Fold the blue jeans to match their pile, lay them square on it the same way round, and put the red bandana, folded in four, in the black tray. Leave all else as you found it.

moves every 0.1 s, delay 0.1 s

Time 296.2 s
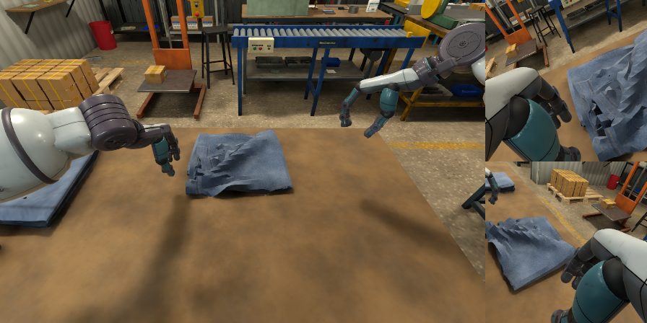C543 R579590384477595481435500576045t521525653i530590655m506590655e655558275 L447615375519598502508501400041t521473653i530411654m506412654e347564275 E500543

L468490502501494484500
L470493503502494484500
L473495504503493484500
L476497504503493484500
L478497506504493485500
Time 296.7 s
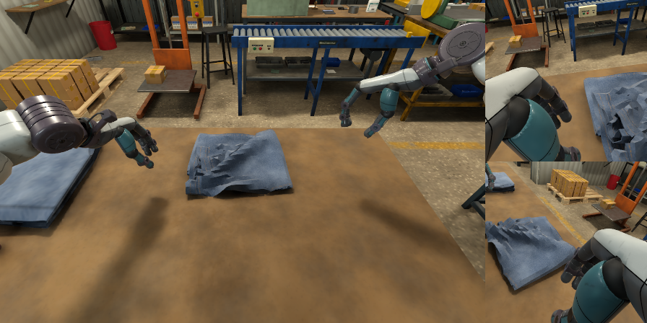C543 R579590384477595481435500576045t521525653i530590655m506590655e655558275 L433609376544589508518500402041t521473653i530411654m506412654e338560258 E500543

L480498507504494486500
L482499506503494487500
L486500506503495489500
L490500505502496492500
L495501502501498495500
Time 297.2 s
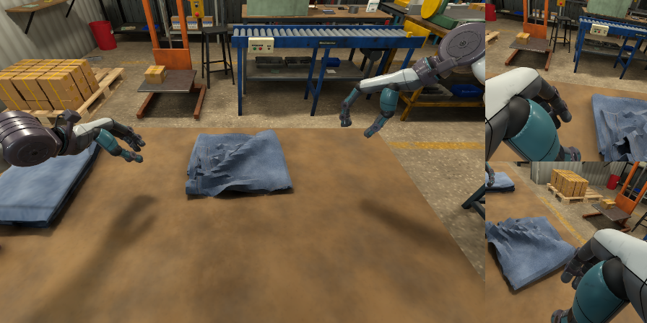C543 R579590384477595481435500576045t521525653i530590655m506590655e655558275 L424607380562576518528500404041t521473653i530411654m506412654e334558248 E500543

hold
hold
hold
hold
L507500503499500503500t500502500i500498500m500497500e502499508
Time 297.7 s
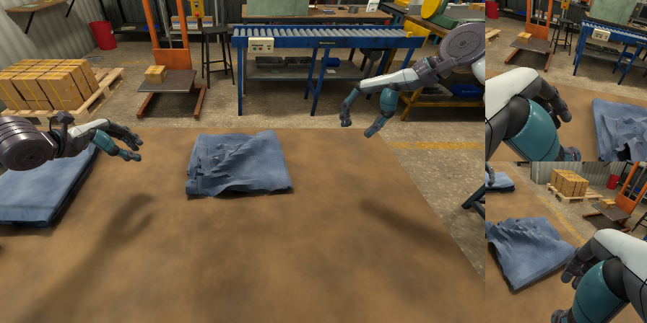C543 R579590384477595481435500576045t521525653i530590655m506590655e655558275 L423608380565573520530500405041t521473653i530411654m506412654e334558247 E500543

L513499505499500505500t500506500i500494500m500494500
L521499508498500508500t500509500i500492500m500491500
L525500509497500510500t500507500
L530499511496500512500
L531499512496500513500
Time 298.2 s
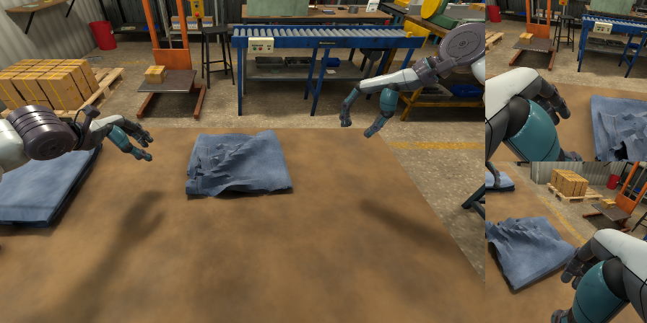C543 R579590384477595481435500576045t521525653i530590655m506590655e655558275 L431608383556581518530500405057t521481653i530404654m506403654e337561255 E500543

L532501512496500514500
L531501512496500514500
L530501512496500514500e525504543
L529501512496501513500e527501542
L529502511496501513500e528499541
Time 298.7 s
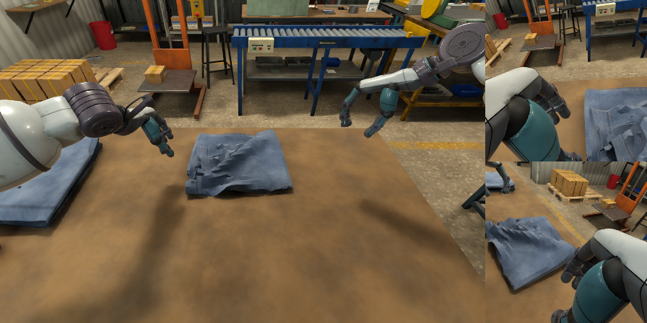C543 R579590384477595481435500576045t521525653i530590655m506590655e655558275 L446608389536592511530500405058t521481653i530403654m506402654e348566275 E500543

L528502511496500514500e531501541
L528504511496500514500e533501540
L528506512497500512500e534501537
L529510512497500511500e535501535
L528516512497500511500e536503533
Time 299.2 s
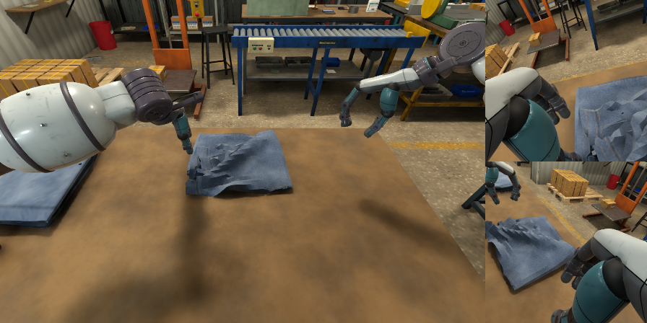C543 R579590384477595481435500576045t521525653i530590655m506590655e655558275 L459611395516599505530500405058t521481653i530403654m506402654e363566295 E500543

L525519511497500511500
L521522509497500510500
L513523506498500507500
L506525503
L501526501
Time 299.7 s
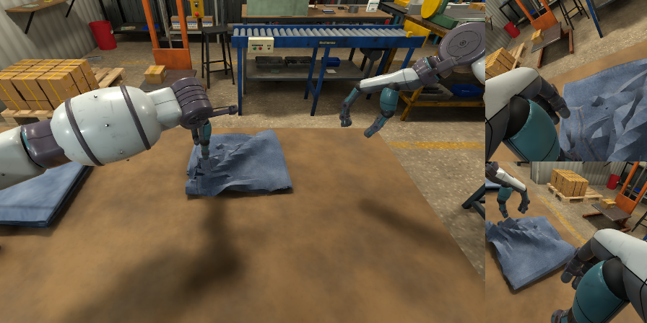C543 R579590384477595481435500576045t521525653i530590655m506590655e655558275 L468621399500600500530500405058t521481653i530403654m506402654e379568308 E500543

L500526499e502509498
L500522500
L500517500
L501511500
hold
